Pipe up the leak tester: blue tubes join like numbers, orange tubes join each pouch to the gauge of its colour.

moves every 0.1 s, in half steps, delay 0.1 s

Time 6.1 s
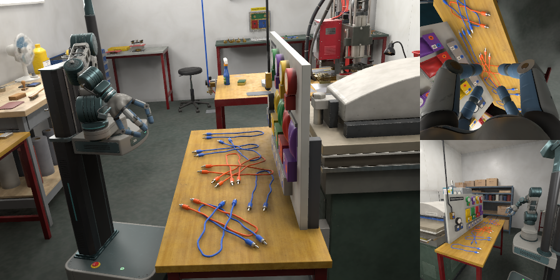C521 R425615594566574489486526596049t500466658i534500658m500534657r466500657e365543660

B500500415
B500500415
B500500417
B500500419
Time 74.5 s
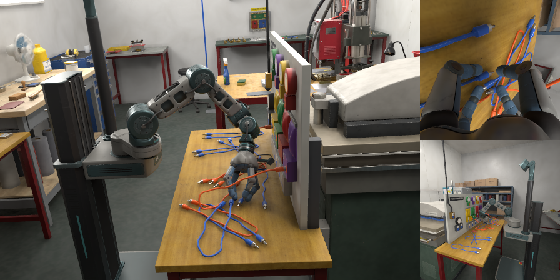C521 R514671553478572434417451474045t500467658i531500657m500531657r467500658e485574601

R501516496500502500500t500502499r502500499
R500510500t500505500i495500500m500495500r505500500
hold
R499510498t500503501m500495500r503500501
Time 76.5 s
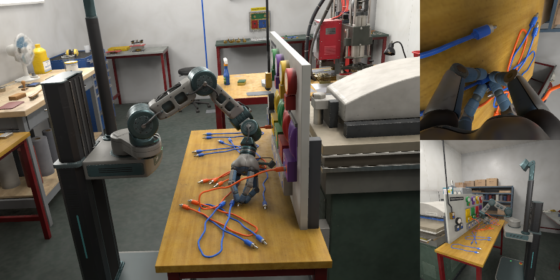C521 R515674553477572435416451476013t500479656i511500659m500511659r478500656e487576600

Rt500537472i449500440m500449440r550500453
R500500500t500531479i453500451m500453451r544500462
Rt500525484i459500461m500458461r538500471
Rt500522486i461500464m500461464r536500473
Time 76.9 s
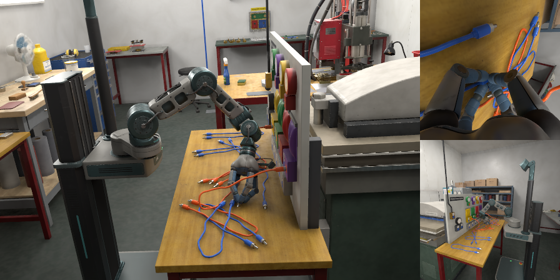C521 R514674552476572435416451476006t500483654i508500657m500508657r481500655e487577600

hold
hold
R492484502
R481468508500498500500
R462454520500492500500
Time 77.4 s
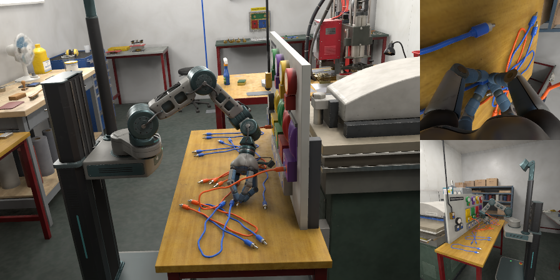C521 R513672553476572435416451476007t500482654i508500657m500508657r481500655e486576600

R447446533500486500500
R433448546500482500500
R427454554500478500500t500526483i457500457m500457457r541500466
R424462559500478500500t500529480i454500450m500453450r545500460
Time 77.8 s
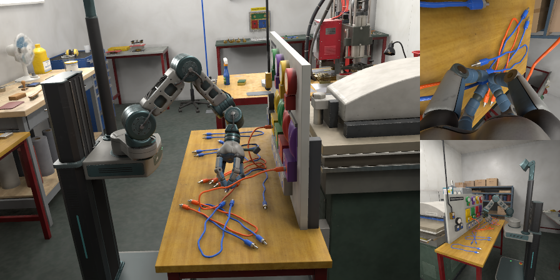C521 R502662560485572433419451466007t500482654i508500657m500508657r481500655e473563602

R423466562500476500500t500532476i451500443m500451443r548500454e409456518
R423472562498474501500e414464518
R425474563499472503500t500532477e414468514
R435478568501466504500e421466508
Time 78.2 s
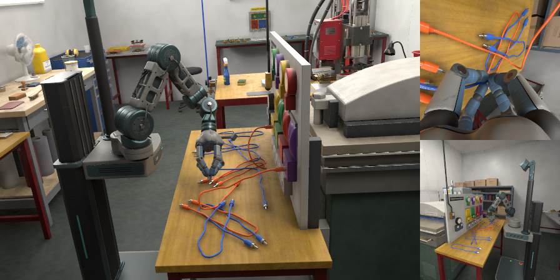C521 R486655573499572430427452452006t500483654i507500656m500508657r481500654e454553606

R446480569504460505500e427470500
R471486563504452507500
R496492556507448508500
R521498546509448510500e466488479
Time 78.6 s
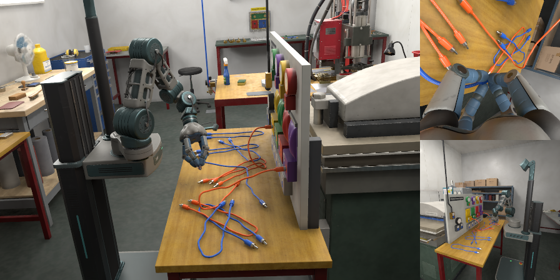C521 R478651587518573435448451430006t500483654i507500656m500508657r482500654e438547607

R538502534511448507500e476494476
R553506523509446503500e482496476
R565510520509444501500e491496478
R574512515506444500500e498502480
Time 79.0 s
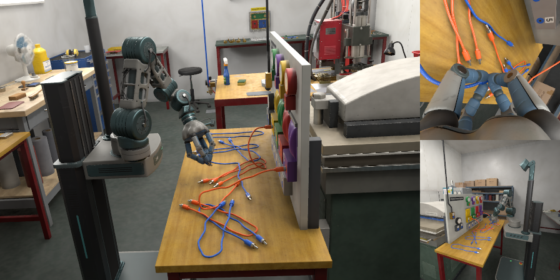C521 R487652594537578450481454413006t500483654i507500656m500508657r482500654e433545602

R583514510506444498500e506504479
R590516506505446494500e515510481
R594516506501446491500e527512485
R600516505498446488500
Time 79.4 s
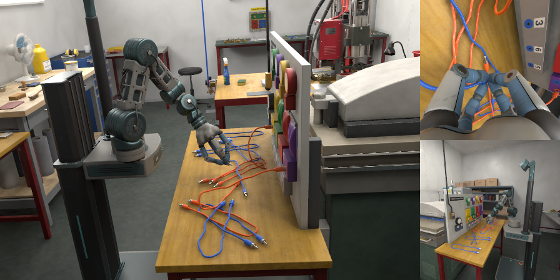C521 R505655597554579471515457411006t500483654i507500656m500508657r482500654e434546599

R604516505498450486500
R606518505498456486500
R603516502498464486500
R590512499498474488500
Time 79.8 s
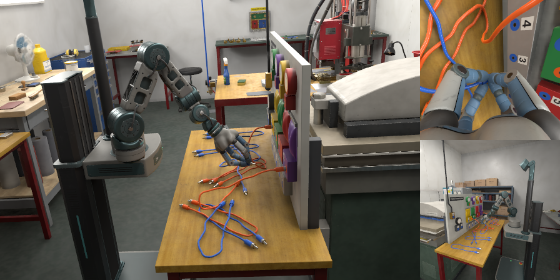C521 R527659598568573490540452422006t500483654i507500656m500508657r482500654e446550596

R575510498498484492500
R556508499499492496500
R540506500t500531478r547501453
R518502498
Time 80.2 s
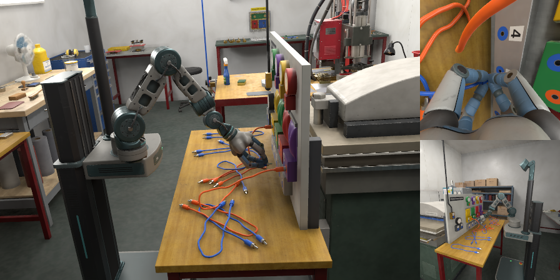C521 R542661599572570496546449427006t500483654i507500656m500508657r482500654e456554594

Rt500527482i455500452m500454452r544501460
R500500500t500523487i459500461m500459461r539501469
Rt500521488i461500464m500461464r537501471
Rr537501471
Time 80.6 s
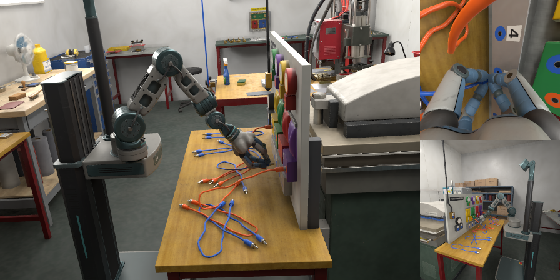C521 R543661598572570496546449427007t500482654i508500657m500508657r482500654e458555594

R504500501500498500500
R509500501501498502500
R513500500
R512498498
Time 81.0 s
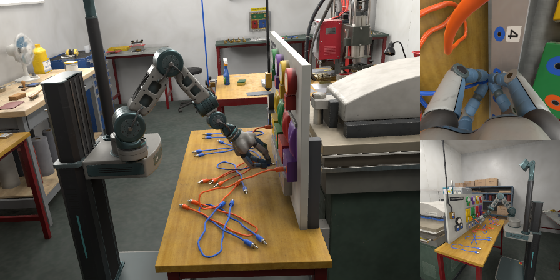C521 R544661599571570497547450427007t500482654i508500657m500508657r481500654e458555593

R510498499
R510500499
R512500498
R515500500t500525484i457500457m500457457r541501465
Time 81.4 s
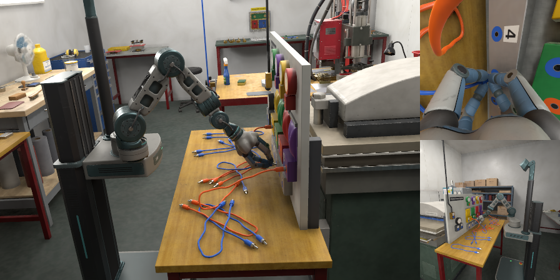C521 R546661598571571497547450427007t500482654i508500657m500508657r481500654e460556593

R519500500t500529480i454500450m500453450r545501459
R521502500t500532477i451500443m500451443r548500452
R519504500
R523500499t500531478r547500453
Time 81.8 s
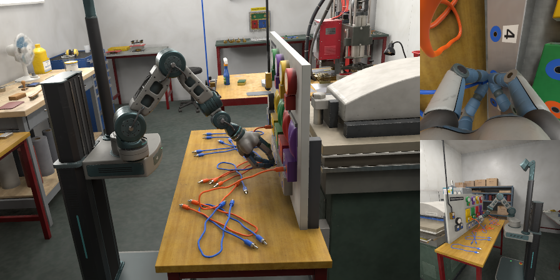C521 R547661598570571497547450427006t500483654i507500656m500508657r482500654e461556593

R527502498
R529502499t500531476r544500458
R533502498
R535504499
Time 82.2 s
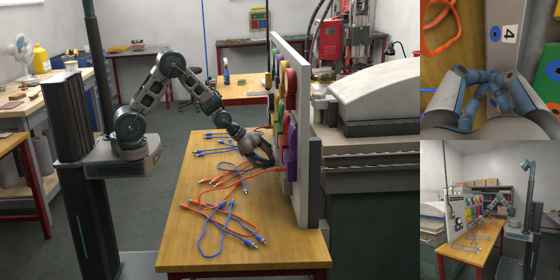C521 R548661598569572497548451427005t500484653i507500656m500508656r484500653e462557593

hold
R535504498
hold
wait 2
R518504498
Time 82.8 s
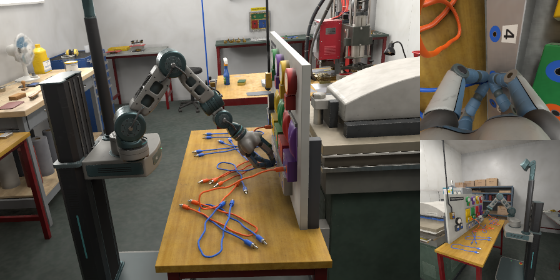C521 R548661598569572497548451427005t500484653i507500656m500508656r484500653e462557593

R504504499t500531478i452500445m500452445r544500459
R500504500500500494500t500523486i462500463m500462463r536500473
R500504500500500494500t500505498i491500489m500490489r513500494
R500504500500500492500t500492503i515500500m500515500r493500503
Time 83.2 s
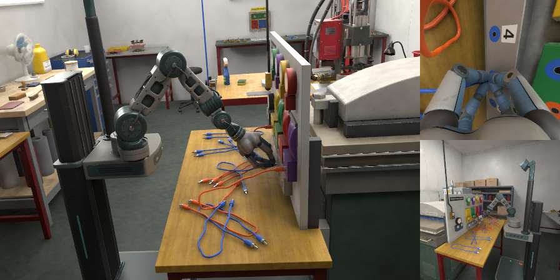C521 R548661598571570497547450427005t500484653i508500656m500508656r483500653e461556593

R500504500500500492500t500490505i518500502m500517502r490500505
R500506500499500490500t500489505r488500505
R498506501499500490500t500491503r489500504
R496502501499500490500t500496501m500505501r494500502
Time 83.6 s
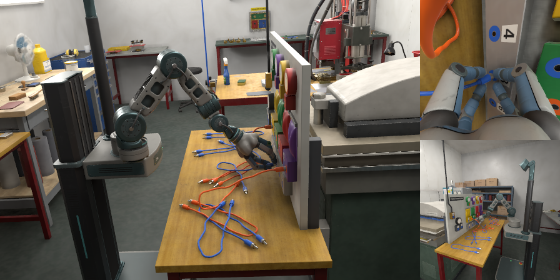C521 R548661598575566497544447428029t500474658i522500657m500522657r474500658e461557594

R498500501500500492500t500501500i504500501m500505501r500500499e496508501
Rt500503499m500503500r502500499
R499498498501500496500r503500499
R500498500
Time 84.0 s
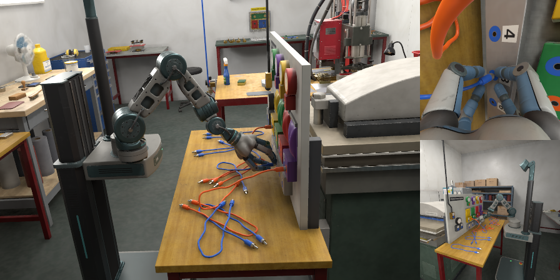C521 R547661598578562497541445428033t500473658i526500657m500526657r472500658e461559595

hold
hold
Rt500505500i496500500m500496500r505500500
Ri495500500
Rt500505500i495500500m500496500r505500500
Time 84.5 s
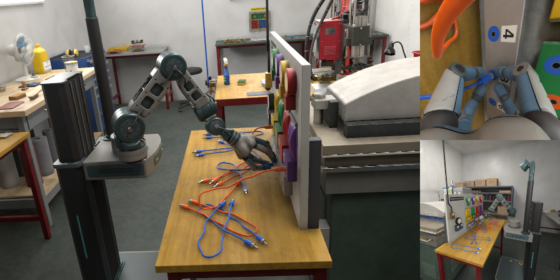C521 R547661598579561497540444427030t500476658i525500658m500525657r476500657e461559595

Rt500499500i495500500m500496500r501500500
Ri495500500m500496500
Ri495500500m500496500r500500499
Ri495500500m500496500
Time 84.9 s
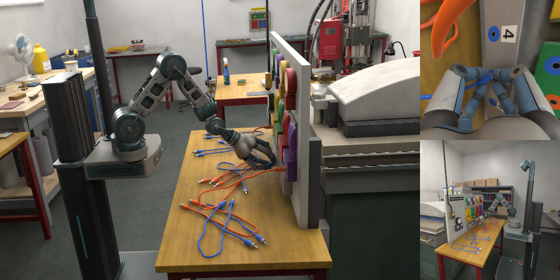C521 R547661598579561497540444427025t500476658i519500658m500520657r477500658e461559595

Ri495500500m500496500
Ri495500500m500496500
Ri495500500m500496500
Ri495500500m500495500
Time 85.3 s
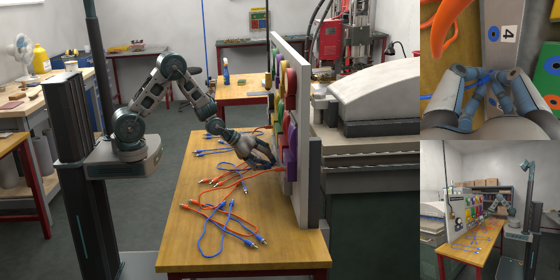C521 R547661598579561497540444427021t500476658i513500658m500516657r477500657e461559595

Ri495500500r499500500
Ri494500500m500495500
Rm500495500
Rm500494500
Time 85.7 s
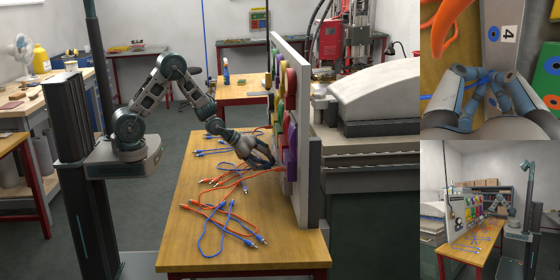C521 R547661598579561497540444427018t500476658i509500659m500513658r476500657e461559595

Ri498500498m500493499
Rt500506497i489500493m500490494r508500497
Ri488500494m500490494
Rt500507498i487500494m500490493r508500497
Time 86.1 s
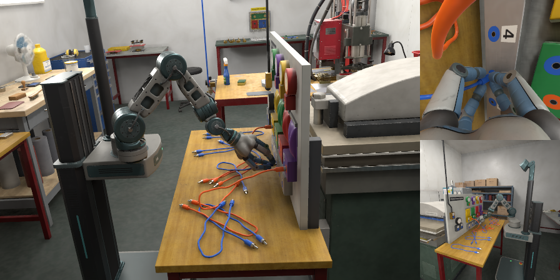C521 R547661598579561497540444427015t500477657i509500658m500511659r478500657e461559595

Rt500506498i486500493m500489493r508500497
Rt500506498i485500492m500487493r509500496
Rt500507497i484500491m500486492r511500495
Ri483500491m500485492r512500495
Rt500508496i482500489m500484491r513500494
R501496497t500509496i481500489m500483490r514500494
R503494497i480500488m500482489r515500493
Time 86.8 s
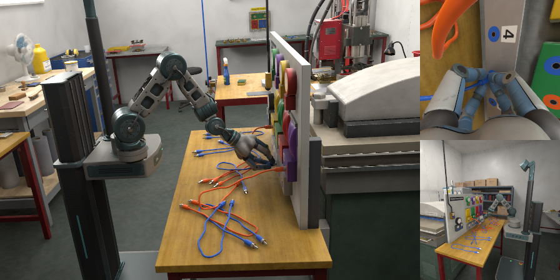C521 R547661598579561497540444427013t500479657i508500659m500511658r479500656e461559595

R508496498t500510496i479500487m500481488r516500492
R512498498t500510495i478500486m500480487r517500491
R518500498t500511495i477500485m500479487r518500491
R522500497t500512494i476500484m500478486r519500490
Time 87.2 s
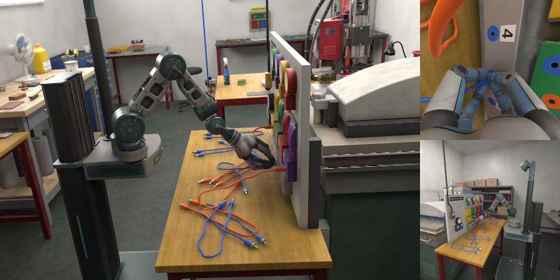C521 R547661598579562497541445428012t500480656i508500658m500510658r479500656e461559594

R523500499i475500484m500477485r520500490
R523502499t500513494i474500483m500475484r520500489
R527500500i473500482r521500489
R529502499t500515493i472500481m500474483r522500488
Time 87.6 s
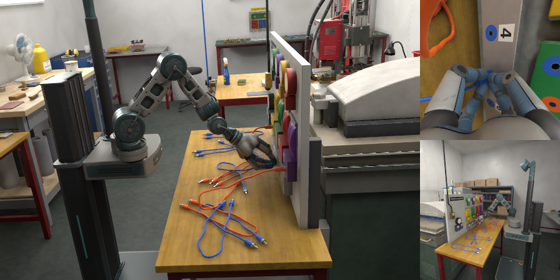C521 R549661598578562497541445427011t500480656i507500658m500510657r481500655e462559594

R533502498i471500480m500473482
R537504499t500516492i470500479m500472481r524500487
R537504499i469500478m500471480r524500486
Rt500517491i468500477m500471479r525500485
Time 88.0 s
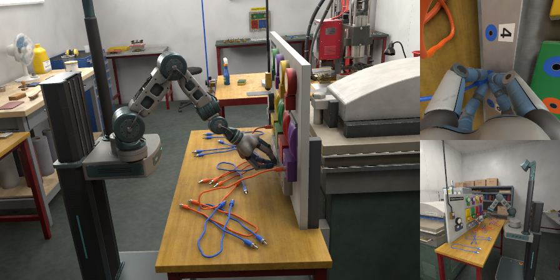C521 R549661598578563497541445427010t500480656i507500658m500509657r481500655e462559594

Ri468500475m500470478r526500484
Rt500518490i467500474m500469477r527500483
R535502499t500519490i466500474m500468477r528500483
R519502500i465500473m500467476r529500482
R504502501t500515492i472500480m500474482r523500487
R500502500t500505498i490500495m500490495r508500497
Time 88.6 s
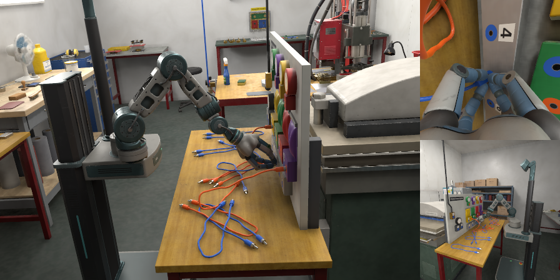C521 R549661598578563497541445427010t500481655i507500658m500509657r481500655e462559594

R500502500t500499500i501500500m500501500r499500500
R498502501500500500500t500497500i503500500m500503500r497500500
Rt500495499i504500499m500504499r495500499
R496504501t500492501i516500499m500513500r492500501
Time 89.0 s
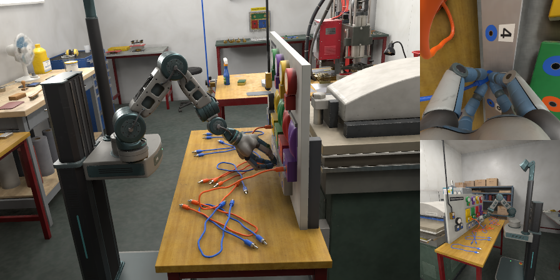C521 R549661598579561497540444427014t500478656i509500659m500512657r479500656e462559594

R494502502t500491502i516500499m500513500r490500502
R494500502t500493502
R496500501t500500501i508500500m500507500r499500501
R498500501t500505500i505500500r504500500
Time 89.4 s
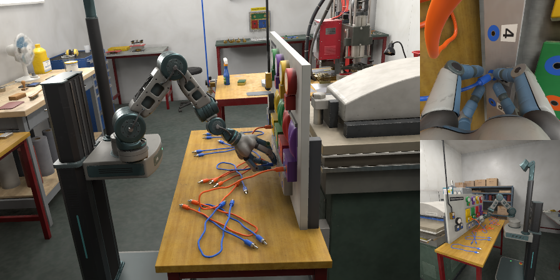C521 R548661598579562497541444427035t500469657i523500657m500523657r470500657e461559595

R498500501i504500500r505500500
Rt500503500m500501500
Ri501500501m500500501
Rt500504501i497500501m500496501r504500501
